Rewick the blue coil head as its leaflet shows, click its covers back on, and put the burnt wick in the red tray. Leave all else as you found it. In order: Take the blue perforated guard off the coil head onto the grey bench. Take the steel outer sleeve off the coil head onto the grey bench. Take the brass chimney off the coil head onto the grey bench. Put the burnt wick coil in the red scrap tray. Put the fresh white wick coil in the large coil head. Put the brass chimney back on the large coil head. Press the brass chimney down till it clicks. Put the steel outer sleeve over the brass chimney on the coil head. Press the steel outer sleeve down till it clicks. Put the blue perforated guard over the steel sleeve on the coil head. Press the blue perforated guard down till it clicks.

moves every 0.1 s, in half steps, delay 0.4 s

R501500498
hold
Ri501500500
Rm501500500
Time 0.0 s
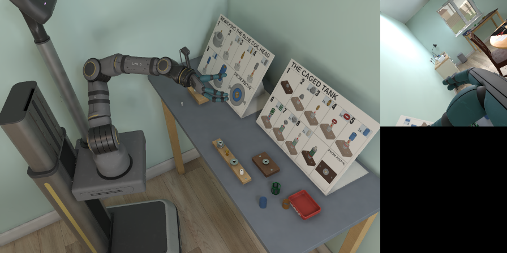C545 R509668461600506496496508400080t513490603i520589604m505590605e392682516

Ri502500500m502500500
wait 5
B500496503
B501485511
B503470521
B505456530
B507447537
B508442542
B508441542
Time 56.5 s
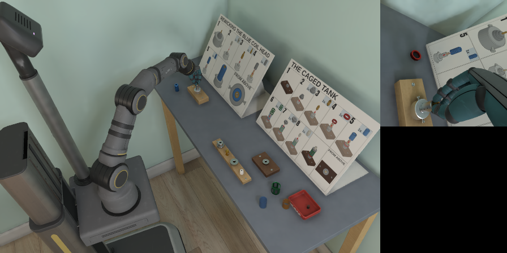C545 R482737555509600496549499587001t513533604i520548605m505546604e431677465

R501516498
R501520498
R501526498t501503500
R501530498
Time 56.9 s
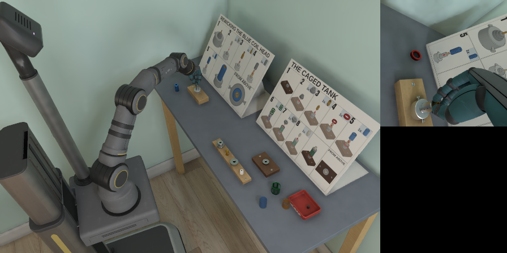C545 R483737555509600496549499587001t512533604i520547605m505546604e431677465

hold
R503530497
R501528496t501502499
hold
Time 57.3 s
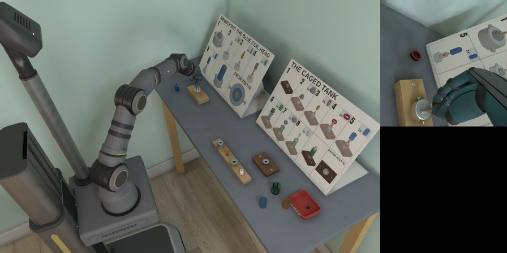C545 R483737556509600497549498587000t512533604i520546604m505545604e432677465

Rt501501499m500502501
R501526496t501501500i500500501
R501520496t501499500i500502501m500504502
R501512496t501496501i500506501m500507502
R501506496t501493501i500508501m500509502
R501498496t501493500i500508501m501509502
R503496497i501508501m501509502
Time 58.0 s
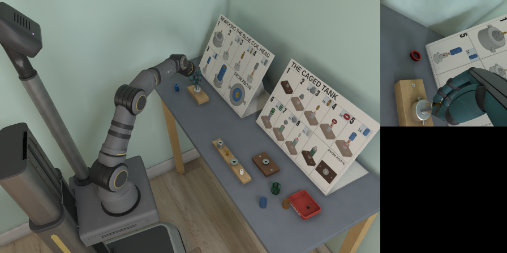C545 R483738556510600498549497587001t512532604i520546605m505545603e431677465

R504492498m501509503
R501486498502500504500i500501500m500504501
R501476498505500510500t500497500i500502500m500502500
R492470503508500512500t500493500i500505500m500505499
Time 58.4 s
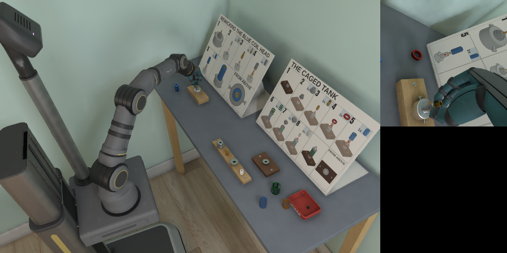C545 R482737555509600496549499587014t513525605i520553605m505550604e431677465

R481466510508500512500
R452474525506500511500t500496500m500503500
R429486539
R407504552
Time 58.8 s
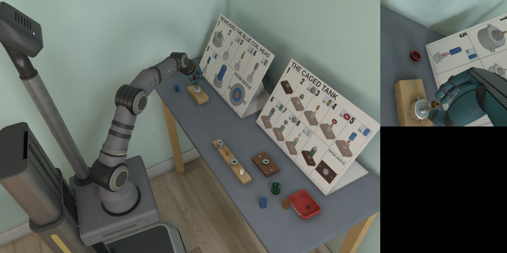C545 R482735555506600497549500587021t513523604i520557605m506557606e432677464

R399518555
R413540549
R435556536
R463558521
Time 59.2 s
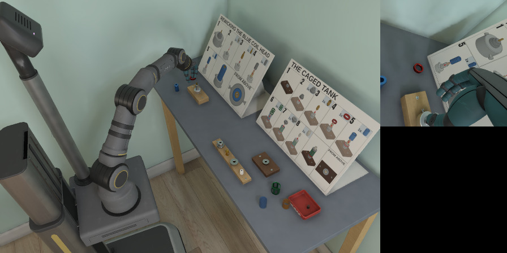C545 R473731560500600500549500587030t513518604i520561605m506561605e429677466

R482548508
R496528502
hold
R501502498
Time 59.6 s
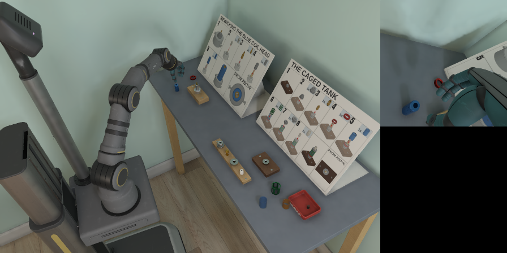C545 R459738568500600500549500587030t513518604i520561605m506561605e424679470

hold
hold
R500512497
R500526497t500502500i500497500m500497500
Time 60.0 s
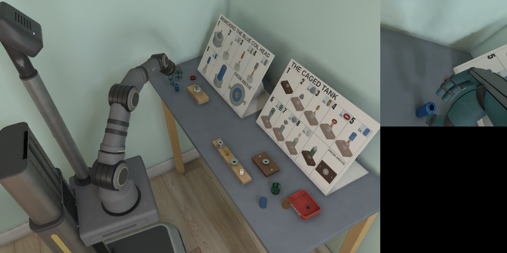C545 R458743569500600500549500587030t513518604i520561605m506561605e424680471

R500534497t500505500i500495500m500495500
R501532498i500495500m500495500
R501522498t500504500i500495500m500495500
Rt500503500i500495500m500495500
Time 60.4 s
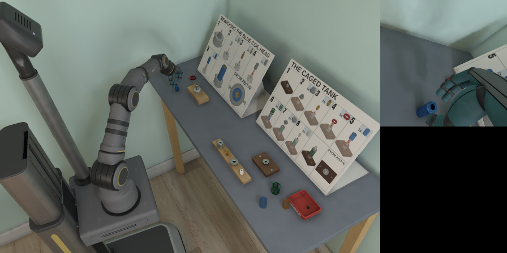C545 R458745569500600500549500587030t513518604i520560605m506561605e424680472

Rt500503500i500495500m500495500
Rt500503500i500495500m500495500
Rt500504500i500494500m500495500
Rt500501500i499499500m500499500
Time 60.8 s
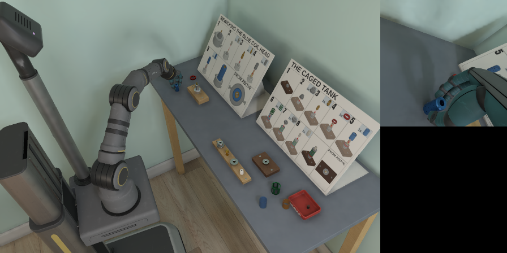C545 R458750569500600500549500587018t513523604i520554605m506554605e424681472

Rt500505499i499498499m499498499
Rt501510497i499497498m499496497
Rt501511497i499495498
R501496498t501512497i499494498m500494498
